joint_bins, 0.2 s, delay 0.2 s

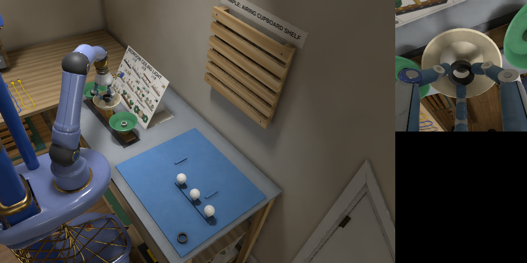R joints -34 26 19 95 -9 61 -170, 377 350 167, 0 0 -100, -71 -71 0, 37, tips 0 -27 146, 23 13 146, -22 13 146. Torso joints 516. Base. Camera -50 -908 1200, 46 54 -70, 81 -58 8

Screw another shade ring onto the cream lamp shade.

128 130 128 132 127 122 129 40 128 128 128 128 128 128 128 128 128 128 128 128 128
